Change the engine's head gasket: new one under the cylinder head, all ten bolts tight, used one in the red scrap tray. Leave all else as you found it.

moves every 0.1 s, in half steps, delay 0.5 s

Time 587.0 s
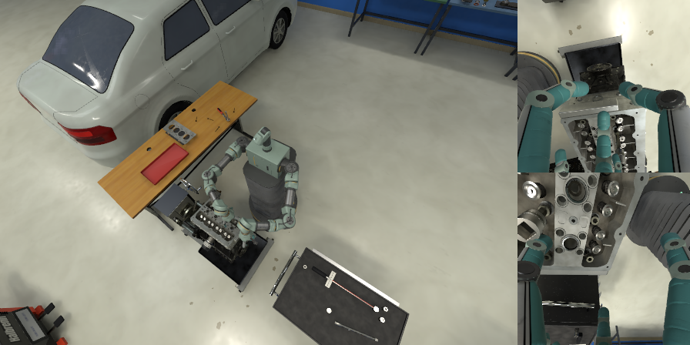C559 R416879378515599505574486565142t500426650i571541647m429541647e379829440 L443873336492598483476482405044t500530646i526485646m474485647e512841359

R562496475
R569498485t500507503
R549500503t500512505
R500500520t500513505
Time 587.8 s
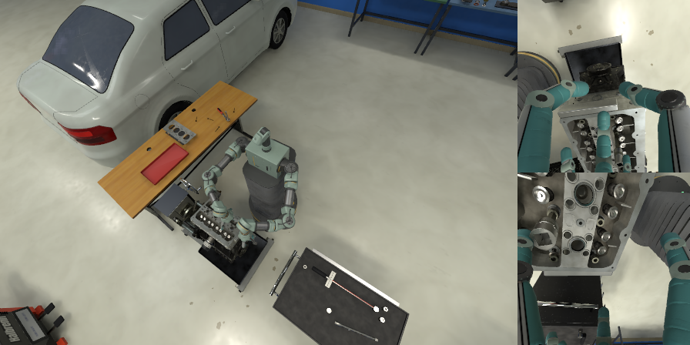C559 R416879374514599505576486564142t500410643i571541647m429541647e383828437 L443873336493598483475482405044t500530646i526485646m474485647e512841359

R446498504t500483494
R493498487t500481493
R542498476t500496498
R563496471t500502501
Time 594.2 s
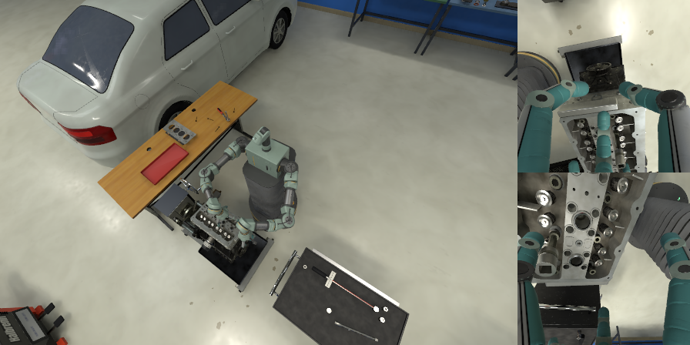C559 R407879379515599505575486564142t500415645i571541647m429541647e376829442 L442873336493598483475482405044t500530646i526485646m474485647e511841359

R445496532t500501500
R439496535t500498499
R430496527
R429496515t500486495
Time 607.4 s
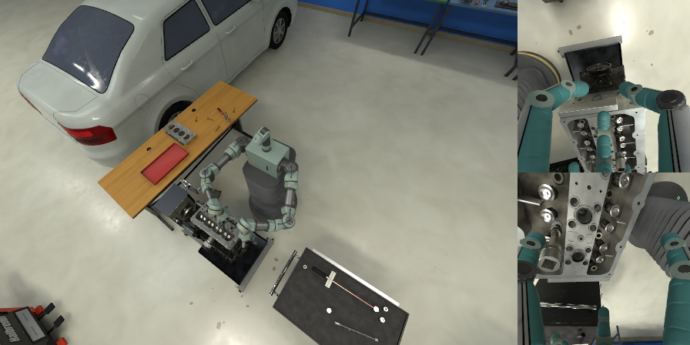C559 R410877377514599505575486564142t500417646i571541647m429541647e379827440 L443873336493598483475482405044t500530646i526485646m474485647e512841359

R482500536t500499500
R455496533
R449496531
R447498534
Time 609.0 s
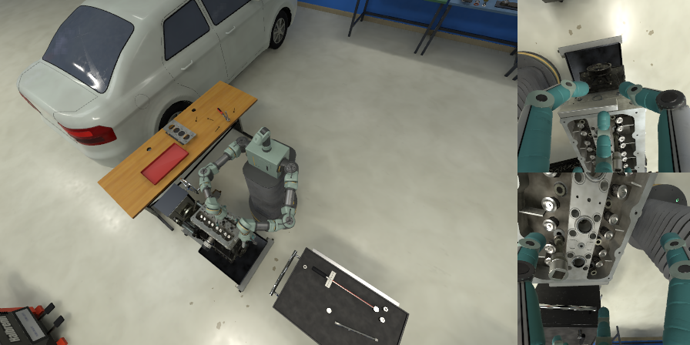C559 R404876380514599505575486564142t500417646i571541647m429541647e374827444 L443873336492598483475482405044t500530646i526485646m474485647e512841359

hold
hold
R499466510
R492442523
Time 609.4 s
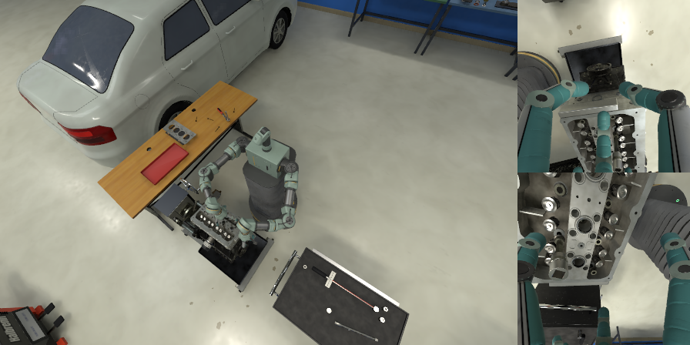C559 R404876380514599505575486564142t500417646i571541647m429541647e375827444 L443873336493598483475482405044t500530646i526485646m474485647e512841359

R469442546
R443472566 L495496509500502500500
R420496583 L467494528500512498500
R412502586 L431492551500524496500
R411504588 L407490568498532496500
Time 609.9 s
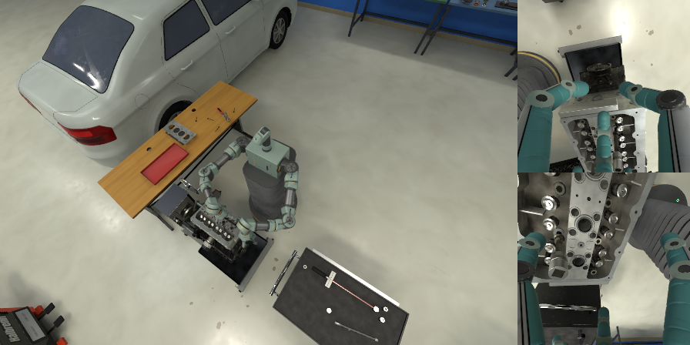C559 R404876380514599505575486564142t500417646i571541647m429541647e375827444 L443873336493598483475482405044t500530646i526485646m474485647e512841359

R413504588 L399490573498534496500
R415504587 L401492573498534498500e401502532
R418504585 L403492574498534498500e397504539
R418504585 L403490574498534498500e398510547
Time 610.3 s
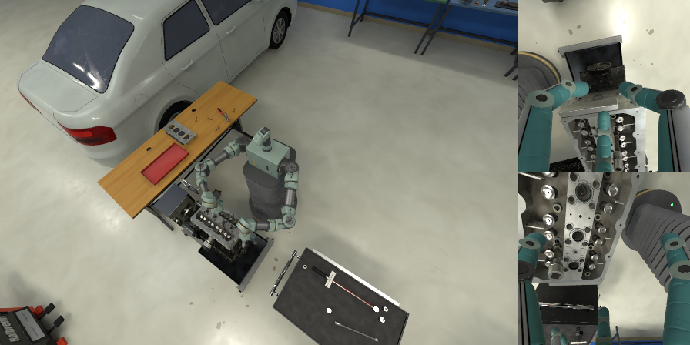C559 R397869389514599505575486564142t500417646i571541647m429541647e367822453 L442873337492598484474482405044t500530646i526485646m474485647e511841359

R422504581 L403490572498534496500
R446502558 L401492573498534496500
R473500529 L409492568498534496500
R497496506 L437494549
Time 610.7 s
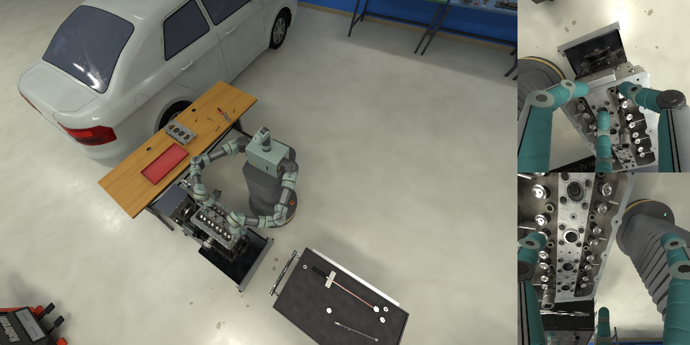C559 R381870404514599505575486564142t500417646i571541647m429541647e356824469 L425872349492598484455482412044t500530646i526485646m474485647e496839363

L472496523500512500500
hold
hold
hold
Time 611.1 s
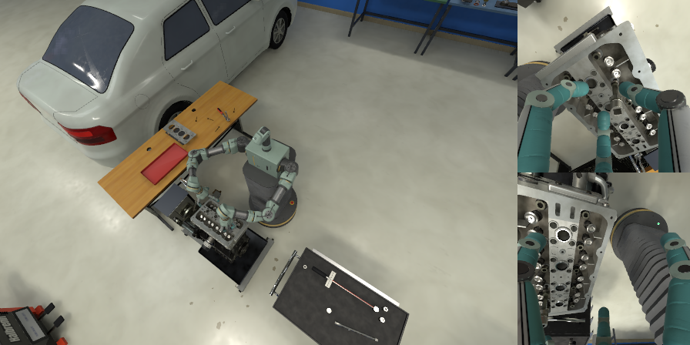C559 R367871418514599505575486564142t500417646i571541647m429541647e350826485 L405871363491598485436483425044t500530646i526485646m474485647e474839374

hold
hold
L506496501
hold
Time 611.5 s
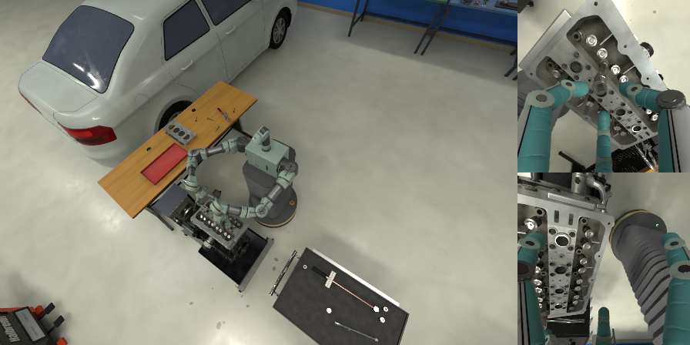C559 R366871418514599505575486564142t500417646i571541647m429541647e350826484 L399871367491599486430483430044t500530646i526485646m474485647e470839377

R506496499 L508496499
hold
hold
hold
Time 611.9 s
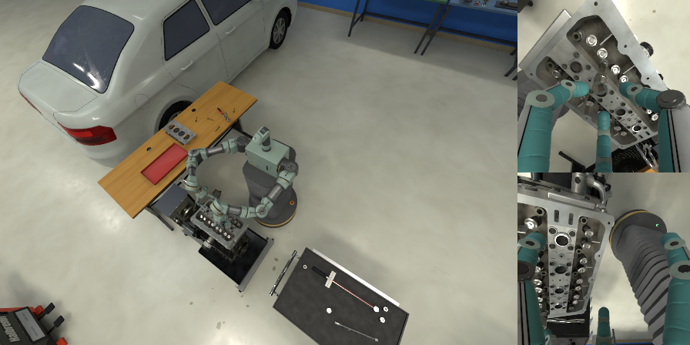C559 R366871419514599505575486564142t500417646i571541647m429541647e350826484 L399871368490599486430483430044t500530646i526485646m474485647e470839377

L506510501
L506522501
L508534501
L508534501
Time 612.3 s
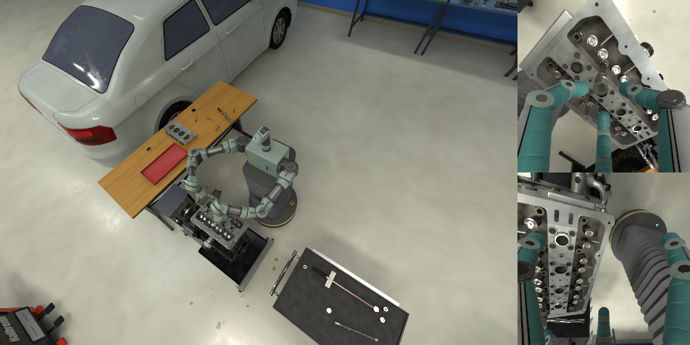C559 R367871418514599505575486564142t500417646i571541647m429541647e350825484 L399871367490599486430483430044t500530646i526485646m474485647e471839377

L508534501
L506532501
L506522501
hold
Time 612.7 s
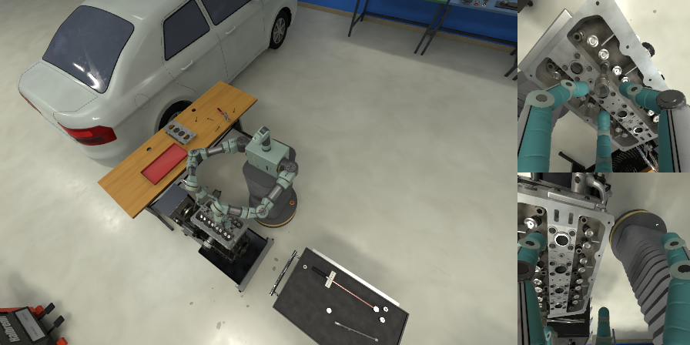C559 R367871418514599505575486564142t500417646i571541647m429541647e350825484 L400874367490599486430483430044t500530646i526485646m474485647e471841377

L504500502
hold
hold
Lt500496500i496502500m505503500
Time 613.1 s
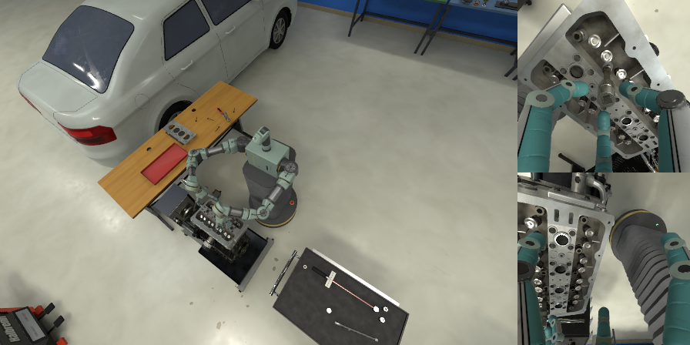C559 R367871418514599505575486564142t500417646i571541647m429541647e350825484 L400879367490599486430483430044t500530646i526485646m474485647e472845377

hold
Lt500496500i496502500m505503500
Lt500496500i496502500m505503500
Lt500496500i496502500m505503500
Lt500496500i496502500m505503500
Lt500501500i496503500m505503500
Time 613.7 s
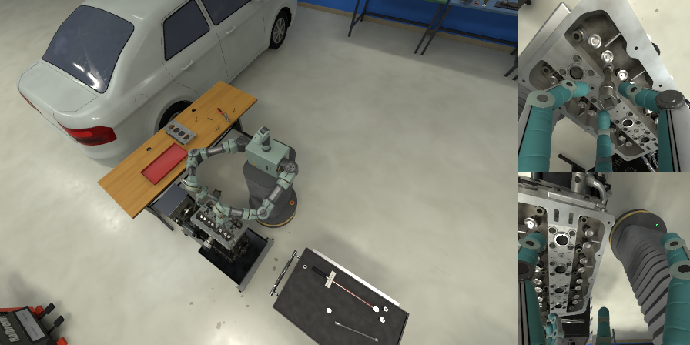C559 R367871418514599505575486564142t500417646i571541647m429541647e350825484 L400880367490599486430483430040t500528646i525486647m476486647e472847377

Lt500501500i496503500m505503500
Li496503500m505503500
Li495502500m505503500
Li495502500m505503499
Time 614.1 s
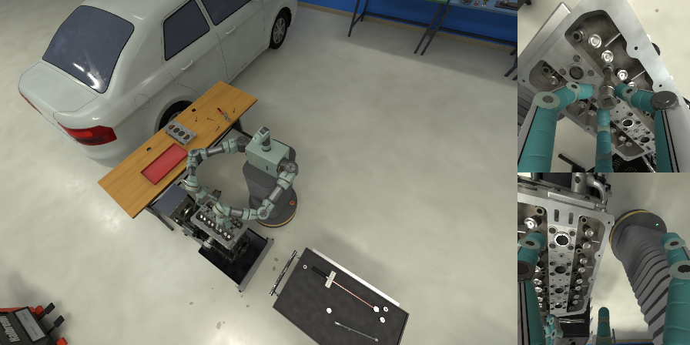C559 R367871418514599505575486564142t500417646i571541647m429541647e350825484 L400880367490599486430483430029t500524647i520488647m482490647e472847377

Li495502500m502501499
Lt500493498i492505496m509505495
Lt500479491i478513484m524514483
Lt500468481i467520469m535521467
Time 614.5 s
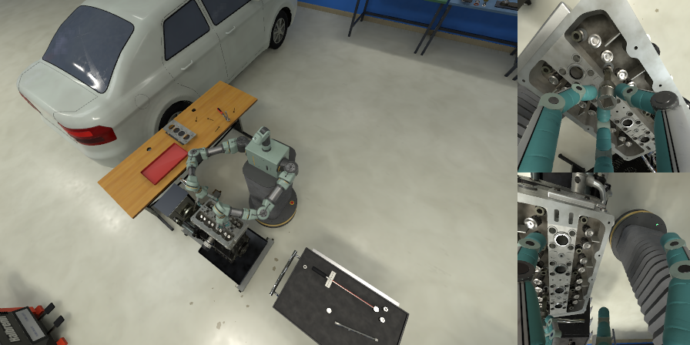C559 R367871418514599505575486564142t500417646i571541647m429541647e350825484 L400880367490599486430483430021t500525647i515492647m488493647e472846377

Lt500466479i465521465m536522463
Li466522466m535522464
Lt500469482i476521475m526522473
Lt500470482i477520475m529518470
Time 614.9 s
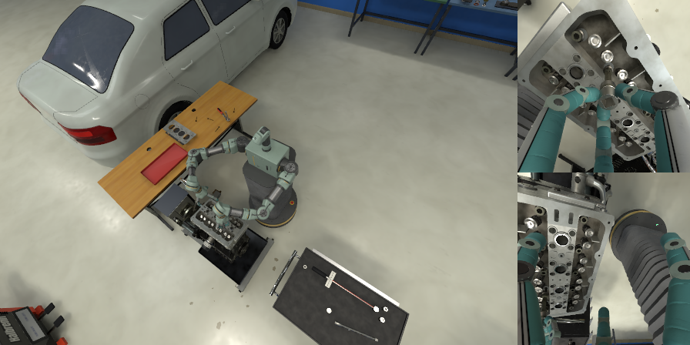C559 R367871418514599505575486564142t500417646i571541647m429541647e350825484 L400880367490599486430483430017t500524647i512493647m490494647e472847377

Li483516481m526508475
Lt500478486i482518479m528509474
Lt500506505i511502509m492489507
R516502518 L514496484498490502500t500504505
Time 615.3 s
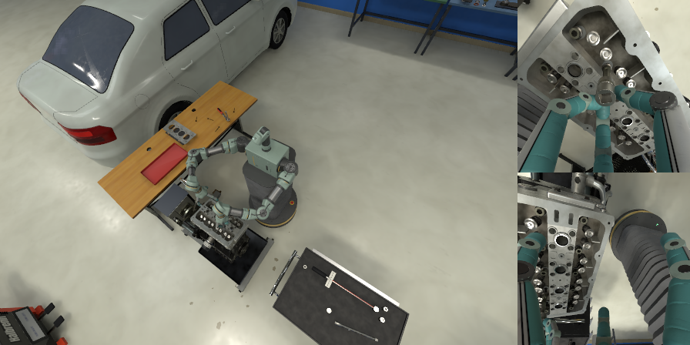C559 R366871419514599505575486564142t500417646i571541647m429541647e350825484 L399880369490599486430483431004t500519644i496496638m498506640e472847377

R539510550 L512496483500474504500t500502504i508505506
R549512563 L510498479500462504500t500498502i501506501
R537506546 L508500479502454504500t500497501
L510500479502460504500t500497501e492500505
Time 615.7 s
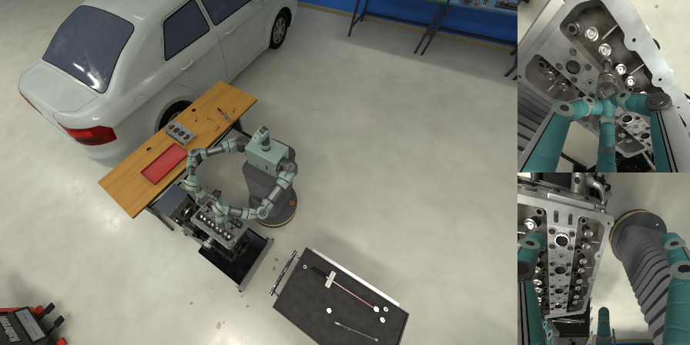C559 R366871419514599505575486564142t500417646i571541647m429541647e350825484 L399880370490599487429484432002t500513643i496493641m500505640e472847377

Lt500497501
L516502480500486500500t500496500m500499500
Lt500496500
Lt500496500
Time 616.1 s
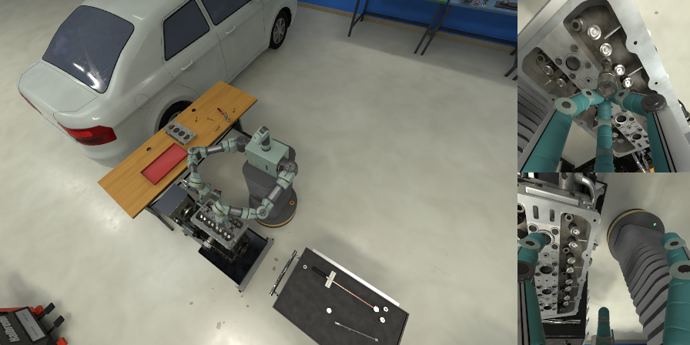C559 R372873426514599505575486564142t500417646i571541647m429541647e348826489 L398880369489598486438483423003t500512646i506497647m491496646e472846377

L506496501500500500500t500493496i488509492m511506494
Lt500481487i474517477m526514481
Lt500470476i464523460m536520465
Lt500469476i463523458m536519464
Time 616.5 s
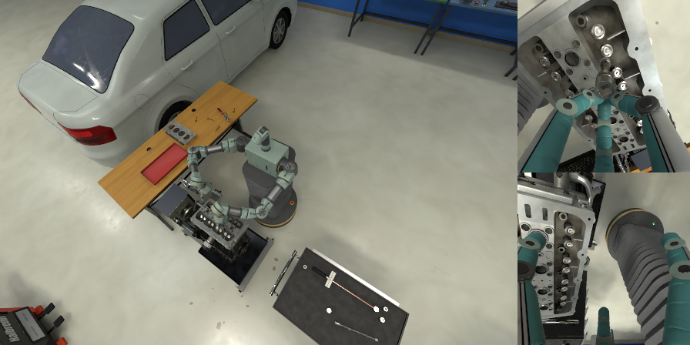C559 R372873427514599505575486564142t500417646i571541647m429541647e348826491 L397879369489599487449483415001t500508646i505495648m490495647e471845377

hold
Lt500471477i464523459
L510492497t500477483i470519469m530515473
L510484499t500498495i492507489m509503491
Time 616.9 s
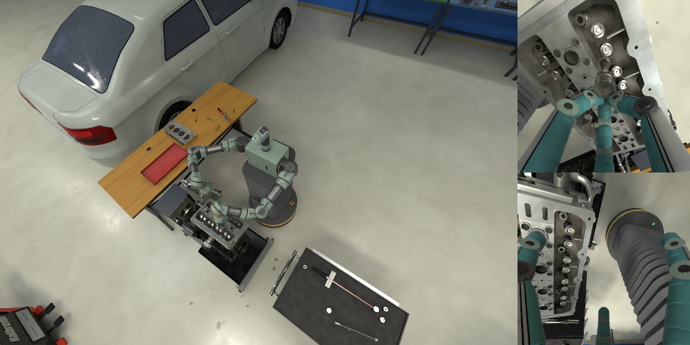C559 R373873427514599505575486564142t500417646i571541647m429541647e348826491 L397879369489599487449483416000t500506645i503496647m493498645e470845378

L512480497498502500500t500519501i517492499m487490501
L512478497498506500500t500522502i523488501m481487503
L511482493498508498500t500523503i521489503m482488504
L509484493498510498500t500518502
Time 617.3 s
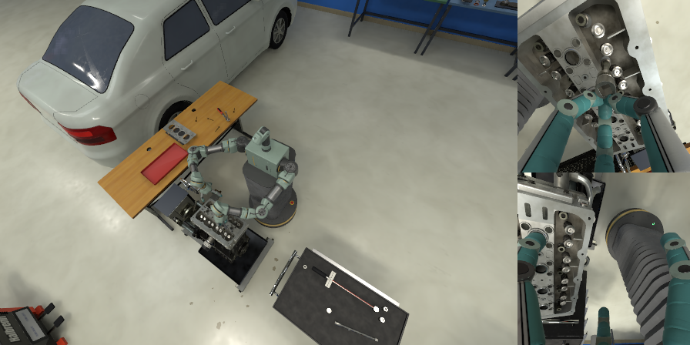C559 R373873427514599505575486564142t500417646i571541647m429541647e348826491 L397879369489599487449483416000t500506645i503496646m493498645e470845378

L508486497498510498500t500505500
L506486499498512498500t500499500
L506486499498510498500
L508486497498510498500
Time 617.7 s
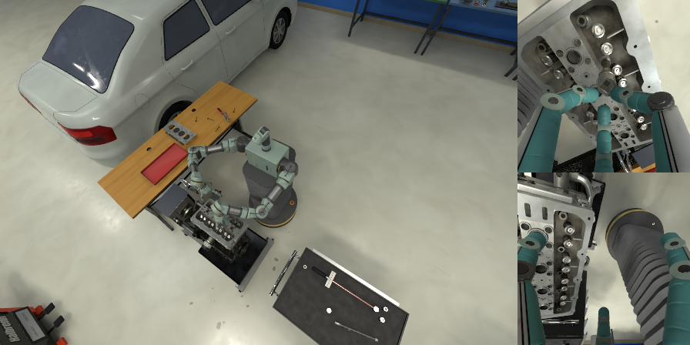C559 R373873427514599505575486564142t500417646i571541647m429541647e348826491 L398876369489598487447483417035t500526646i521487646m478488646e471843377

L508486497498510498500
L508486497498512498500
L508486499498512498500
L508486499498512498500
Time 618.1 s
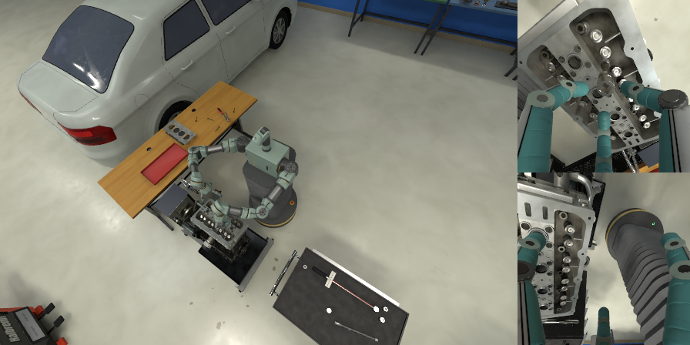C559 R373873427514599505575486564142t500417646i571541647m429541647e348826491 L399875368489598486442483421045t500531646i526485647m474485647e471842377

L508484497498510498500
L508486497498510498500
L508488497498508498500
hold
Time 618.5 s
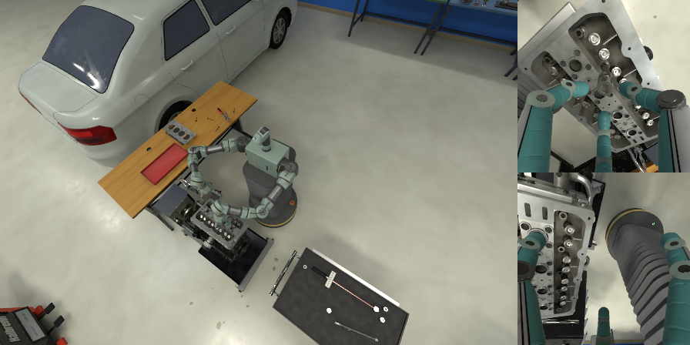C559 R373873427514599505575486564142t500417646i571541647m429541647e348826492 L399873367490598486436483425044t500530646i526485647m474485647e471841377

hold
hold
hold
L502508502
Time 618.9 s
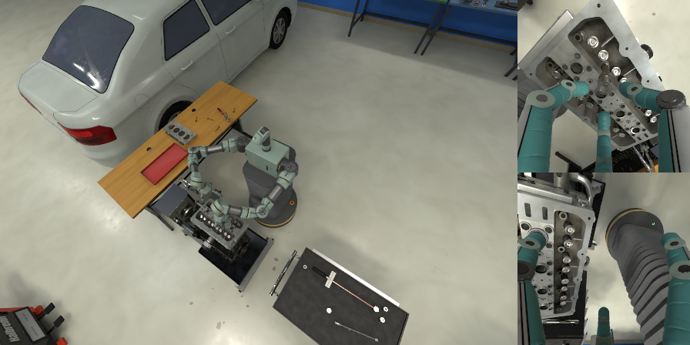C559 R373873427514599505575486564142t500417646i571541647m429541647e348826492 L400871367490598485432482429044t500530646i526485647m474485647e471839377

L502520502
L500532500
L500534498
L500534498
L502532500
L502520500
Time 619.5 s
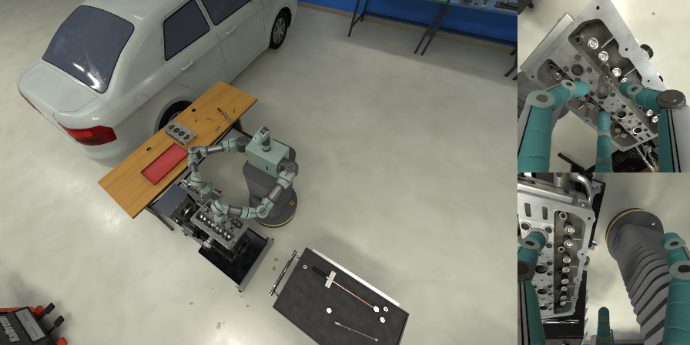C559 R373873427514599505575486564142t500417646i571541647m429541647e348826492 L400871367490598485431482430044t500530646i526485647m474485647e471839376

L504508502
hold
hold
hold
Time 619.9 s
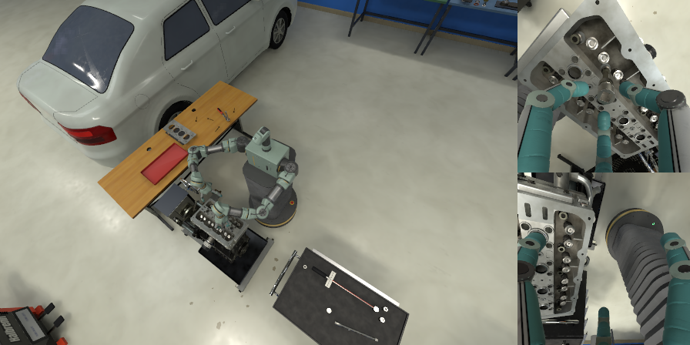C559 R373873427514599505575486564142t500417646i571541647m429541647e348826492 L399878366490598485430483430044t500530646i526485647m474485647e471844377

hold
hold
L504496500
hold
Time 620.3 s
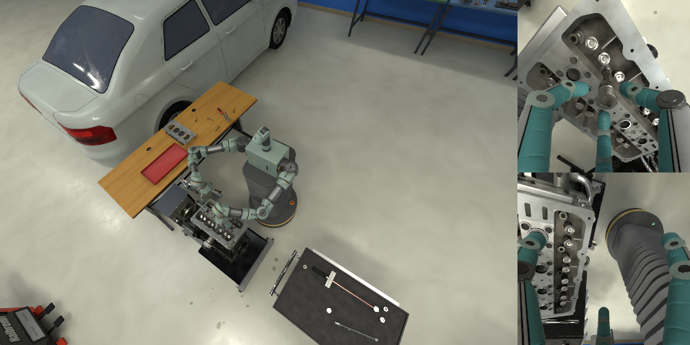C559 R373873427514599505575486564142t500417646i571541647m429541647e348826492 L399880366490598485430482430044t500530646i526485647m474485647e471847378

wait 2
Lt500496500i496502500m504502500
Lt500495500i495503500m505502500
Lt500495500m505502500
Lt500495500i495503500m505503500
Lt500495500i495503500m504503500
Lt500495500i495503500m504503500
Lt500501500i495503500m505503500
Lt500501500i495503500m505503500
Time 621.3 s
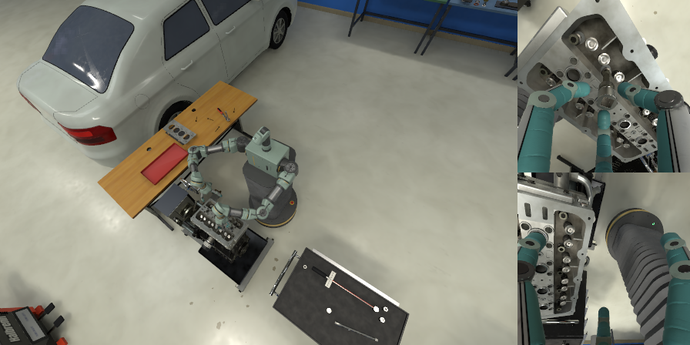C559 R373873427514599505575486564142t500417646i571541647m429541647e348826492 L399880366490598485431482430038t500527646i523487647m476486647e471847378

L506498501i495503500m505503500
Li495503500m505503500
Li499500500m505503500
Lt500498499i498501499m502501499
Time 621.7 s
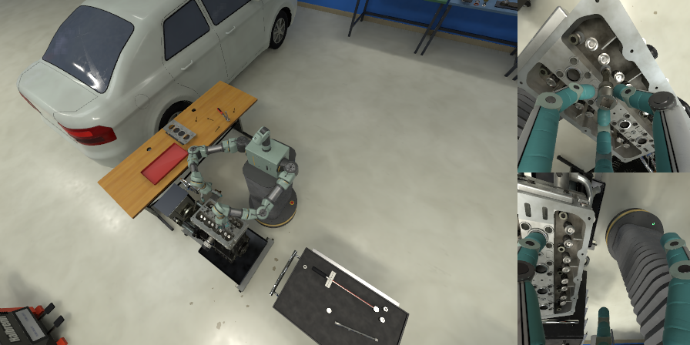C559 R373873427514599505575486564142t500417646i571541647m429541647e348826492 L399880366490598485431482430026t500522647i517490647m482490647e471847378

Lt500485494i482510489m516509490
Lt500475488i471517478m527516479
Lt500475487i470518476m528517477
hold
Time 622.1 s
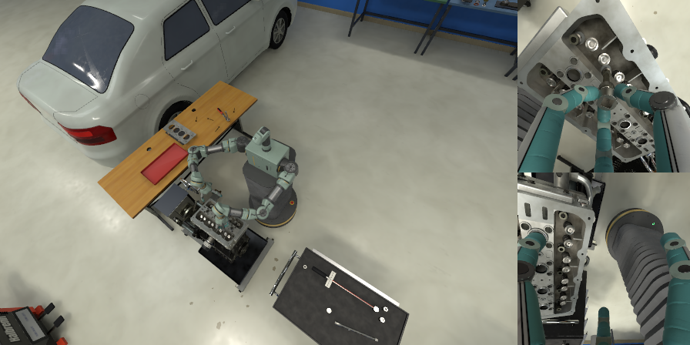C559 R373873427514599505575486564142t500417646i571541647m429541647e348826492 L399880366490598485430482430020t500524647i513493648m487493647e471847377

Li472518477
hold
hold
R502496502 L502496502502486504500
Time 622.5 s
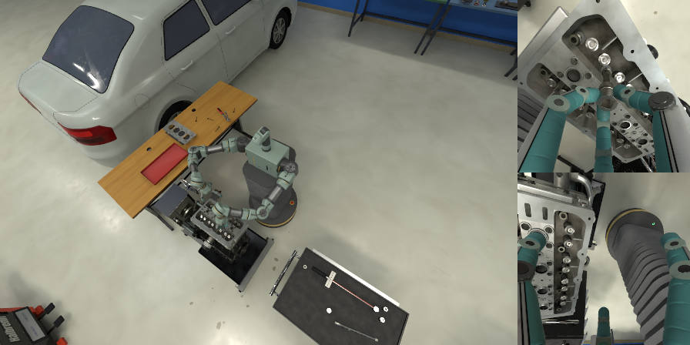C559 R373873427514599505575486564142t500417646i571541647m429541647e348826492 L399880366490598485430482430015t500522646i511493646m490493646e471847377

R500496502 L500494502505472506500
L500494502505460508500
L500494502505456506500e491496507
L500496502505456506500
L498496502505456506500
L498496502505458508500
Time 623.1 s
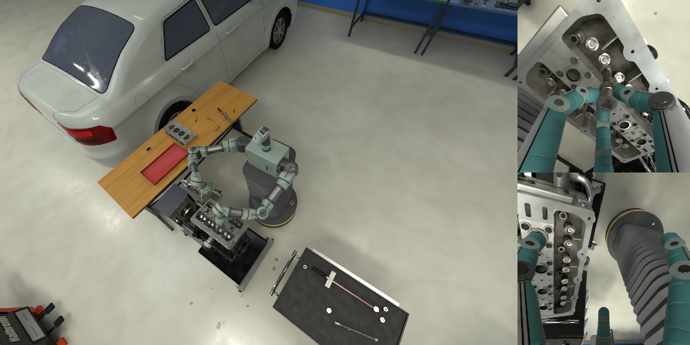C559 R373873427514599505575486564142t500417646i571541647m429541647e348826492 L399880366490598485433482428015t500521646i511493646m490493646e471847377

L498494504503460508500i473519477m526518478
L502486504503472506500
L505474506
L509458507
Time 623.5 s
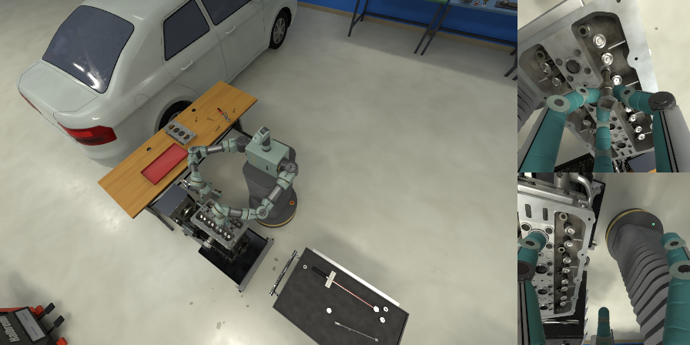C559 R372873427514599505575486564142t500417646i571541647m429541647e348826492 L398880366490598485457483411015t500521646i511493646m490493646e471845378

L514448515
L532462541t500474486i472520476m528519476
L552488571t500471483i469522471m531520472
L568512595t500469481i466523467m533522468
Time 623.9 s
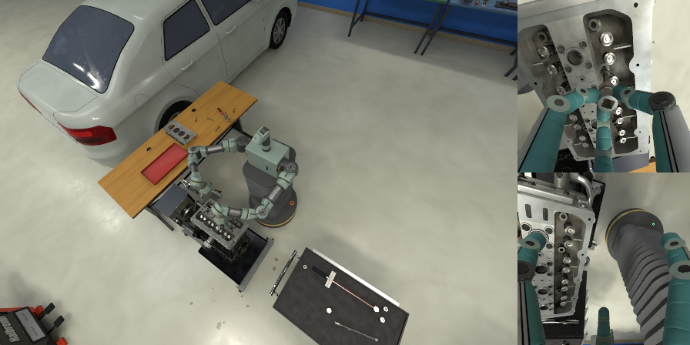C559 R372873427514599505575486564142t500417646i571541647m429541647e348826492 L398879366490598485475483405015t500521646i510493646m490493646e471843377

L572520597t500467479i465524464m535523465
L551526569i465524465e527516485
L526530534e510530497
L507524507
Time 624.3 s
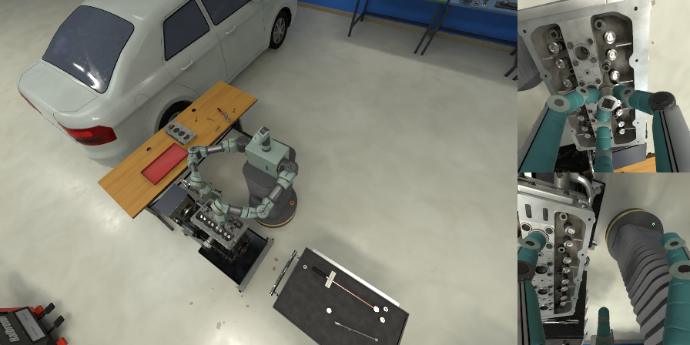C559 R372873427514599505575486564142t500417646i571541647m429541647e348826492 L402873372490598485475483405015t500521646i510493646m490494646e474838374

hold
hold
hold
L504496502
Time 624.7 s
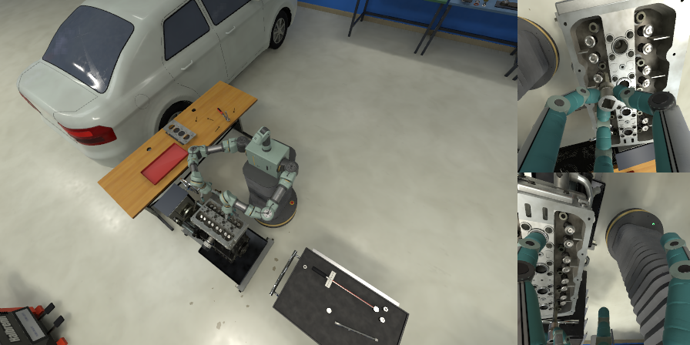C559 R373873427514599505575486564142t500417646i571541647m429541647e348826492 L411877385489598485475482405014t500521646i510493646m490494646e480839370

Li466525465m534523466
hold
hold
R504498500 L500498500
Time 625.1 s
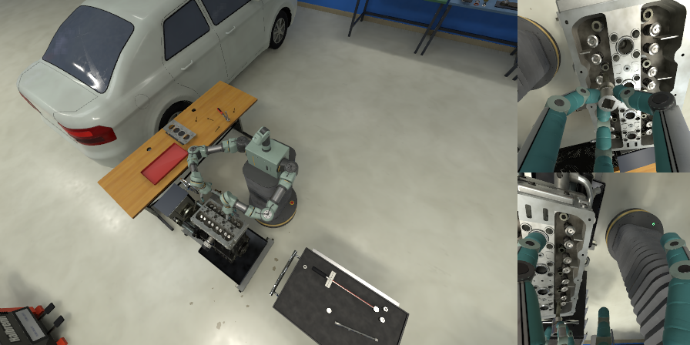C559 R372873427514599505575486564142t500417646i571541647m429541647e348826492 L411879384490598485475483405014t500521646i510493646m490494646e480841371

hold
hold
R504496502 L504496502
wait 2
L504510498496498500500
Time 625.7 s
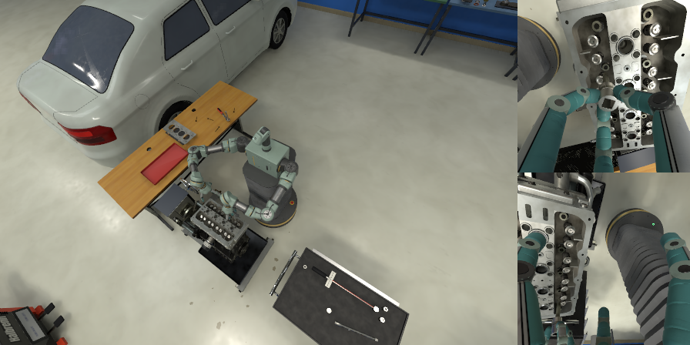C559 R372873427514599505575486564142t500417646i571541647m429541647e348826492 L411879384490598485475483405014t500521646i510493646m490494646e480841371

L506524495494498499500
L506532495
L504526496i467525466
L502520498
L502514498
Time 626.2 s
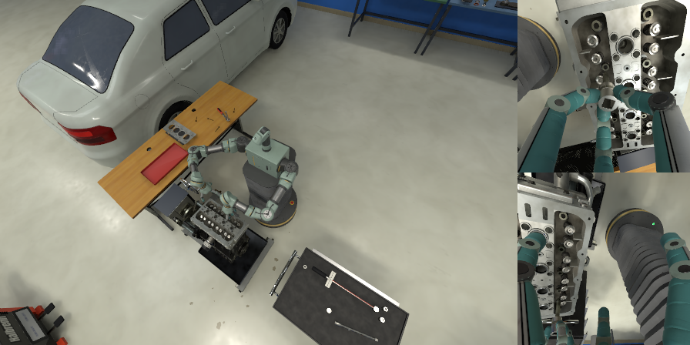C559 R373873427514599505575486564142t500417646i571541647m429541647e348826492 L411879384490598485475483405014t500521646i510493646m490494646e480841371

L502510500
L502506500
L502504500500494502500i467525466m533523467
L500502500500488502500
